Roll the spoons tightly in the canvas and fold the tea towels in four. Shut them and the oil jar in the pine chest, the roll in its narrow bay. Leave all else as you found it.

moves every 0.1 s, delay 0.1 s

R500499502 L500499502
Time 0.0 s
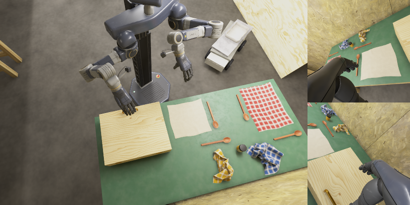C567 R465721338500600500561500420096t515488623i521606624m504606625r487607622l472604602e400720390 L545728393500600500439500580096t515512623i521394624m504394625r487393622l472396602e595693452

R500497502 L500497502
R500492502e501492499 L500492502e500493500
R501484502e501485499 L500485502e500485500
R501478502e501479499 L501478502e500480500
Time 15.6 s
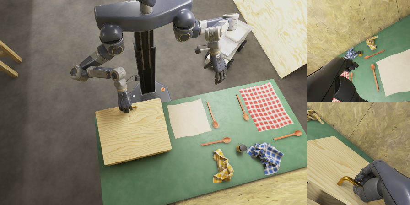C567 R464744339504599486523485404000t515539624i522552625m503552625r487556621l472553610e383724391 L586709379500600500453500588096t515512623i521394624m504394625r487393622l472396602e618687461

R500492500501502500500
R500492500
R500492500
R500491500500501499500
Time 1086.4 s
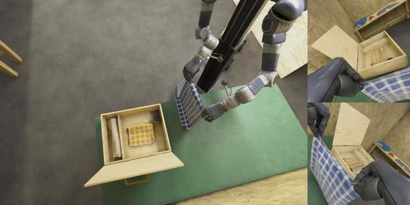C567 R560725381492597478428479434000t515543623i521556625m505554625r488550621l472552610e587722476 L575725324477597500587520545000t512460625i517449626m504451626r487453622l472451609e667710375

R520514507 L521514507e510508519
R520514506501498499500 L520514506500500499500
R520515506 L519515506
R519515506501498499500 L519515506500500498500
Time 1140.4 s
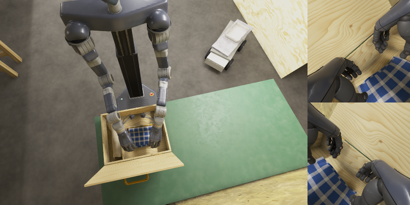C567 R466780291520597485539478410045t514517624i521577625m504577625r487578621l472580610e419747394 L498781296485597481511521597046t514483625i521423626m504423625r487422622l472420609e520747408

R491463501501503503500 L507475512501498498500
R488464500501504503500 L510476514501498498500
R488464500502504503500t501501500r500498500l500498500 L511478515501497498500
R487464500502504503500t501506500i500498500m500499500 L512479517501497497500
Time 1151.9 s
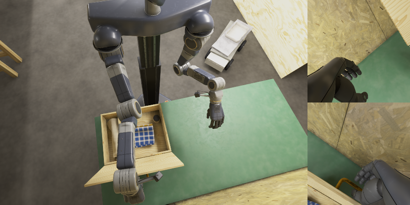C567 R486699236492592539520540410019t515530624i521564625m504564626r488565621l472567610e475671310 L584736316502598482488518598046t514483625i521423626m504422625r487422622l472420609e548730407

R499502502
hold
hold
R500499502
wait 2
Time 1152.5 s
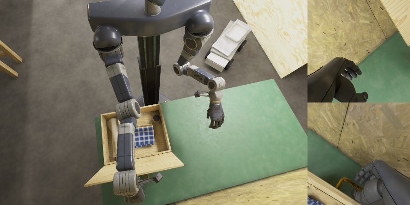C567 R486700236491591541520541411019t515530624i521564625m504564626r488565621l472567610e474670309 L584736316502598482488518598046t514483625i521423626m504422625r487422622l472420609e548730407

R500500502t500501500i500499500m500499500r500498500l500498500
R499503503501500501500
R499504503502500501500
R499504503503500501500
R499504503t500501500i500499500m500499500l500499500
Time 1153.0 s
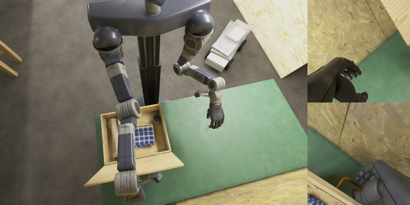C567 R486702236490590543519544412018t515530624i521563625m504563626r488563621l472566610e474670309 L584736316502598482488518598046t514483625i521423626m504422625r487422622l472420609e548730407

R499505504502500500500
R499505504502500500500
hold
hold
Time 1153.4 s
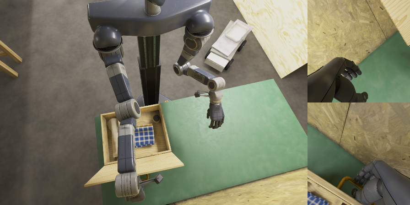C567 R486704237490589545519546413016t515531624i521562625m504563626r488563621l472565610e474670309 L584736316502598482488518598046t514483625i521423626m504422625r487422622l472420609e548730407

hold
Rt500505500i500495500m500494500r500496500l500494500
hold
Rt500505500i500494500m500494500r500496500l500494500
Rt500504500i500494500m500494500r500496500l501494500
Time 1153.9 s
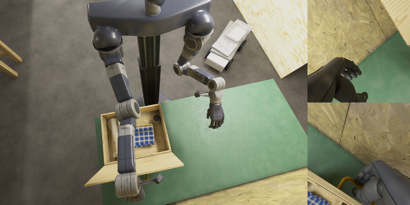C567 R486704237490589545519546413007t515535624i521558626m504557626r488560621l472560610e474670309 L584736316502598482488518598046t514483625i521423626m504422625r487422622l472420609e548730407

Rt500504500i500494500m500494500r500496500l501494500
Rt500501499i500496499m500499499r500494500l500494500
Rt501511496i499495497m500498498r500492500
Rt502522491i499491495m500496497
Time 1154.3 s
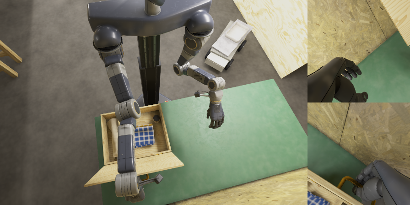C567 R486704237490589545519546413000t515537624i521551625m504553625r488554622l472553610e474670309 L584736316502598482488518598046t514483625i521423626m504422625r487422622l472420609e548730407

Rt504533483i499486492m501492495l501497499
Rt504531484m501494497
Rm500496498r500499500l501496498
R499499500
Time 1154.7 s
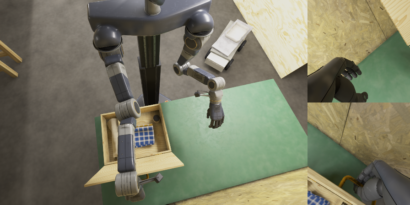C567 R486704238490589545520546414000t515541623i519549623m505548622r488550622l472554610e474670309 L584736317502598482488518598046t514483625i521423626m504422625r487422622l472420609e548730407

R499497504498501500500i501487494
R498495509497501500500r500499500l502496499
R496493516496501499500r501495498
R495492520494501499500t505529485
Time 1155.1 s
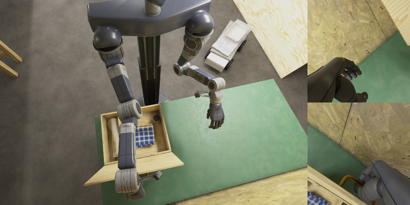C567 R485703240490590543520544412000t514542622i517550623m504548622r487550622l471555610e475674310 L585737316502598482488518598046t514483625i521423626m504422625r487422622l472420609e548730407

R495492522494501499500
R495492522495501499500
R495493521495501499500l502494498
R495494520494502499500
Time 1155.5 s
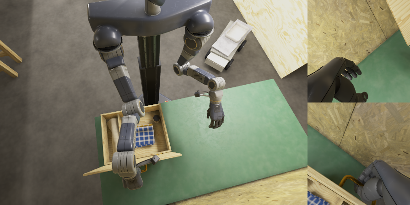C567 R483700249492594533521534408000t514542623i517551624m504548622r488548622l471555610e478688317 L584736316502598482488518598046t514483625i521423626m504422625r487422622l472420609e547730407

R495494519494502499500e506516512
R495495520495501499500
R495495521495501499500i502485493m501496498l503494498
R495495521495501499500
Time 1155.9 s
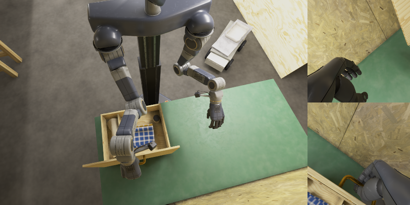C567 R482698257494597525521526406000t515542623i519550624m504548622r488548622l471554610e480696322 L585736316502598482488518598046t514483625i521423626m504422625r487422622l472420609e548730407

R495496520495501499500
R496497519495501499500l502495498
R497497515496501499500i496487494r500497499l501495498
R498497510498501499500
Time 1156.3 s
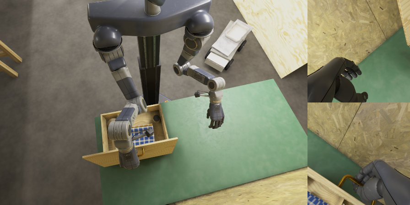C567 R480698264495598518522519404000t516542623i524549624m505547622r488548622l473554610e479701326 L584736316502598482488518598046t514483625i521423626m504422625r487422622l472420609e548730407

R499497505
R499498502t503529485i497485493r501496498
hold
hold
Rm500496498
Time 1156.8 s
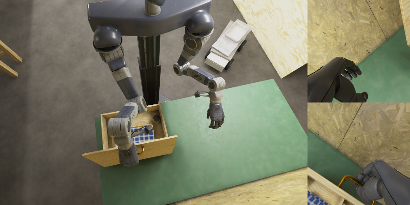C567 R480698266496598517522518404000t515542623i523549624m504547622r487548622l472554610e479702328 L584736316502598482488518598046t514483625i521423626m504422625r487422622l472420609e548730407

Rt503530484
R499497502
hold
R499497501
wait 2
R499497504498502500500l501496499
R498498507497502499500
R497499510496501499500
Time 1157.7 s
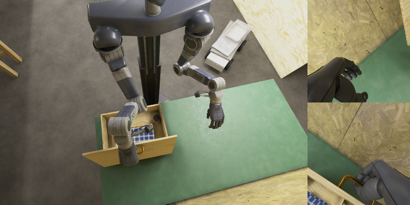C567 R480698266496599516521516404000t515542623i523549624m504547622r487548622l472555610e479703328 L585736316502598482488518598046t514483625i521423626m504422625r487422622l472420609e548730407

R497499512496501499500l502495498
R497500513496502499500
R497500513496501499500t502530484
R497500511497501499500
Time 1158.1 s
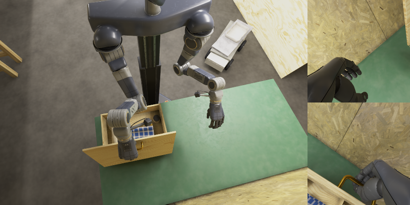C567 R479698271498600509521509403000t515542623i523549624m504547622r487548622l472555610e479707332 L584736316502598482488518598046t514483625i521423626m504422625r487422622l472420609e548730407

R498500508498501499500l501496499
hold
hold
R499499501500501500500i496485492l501495498
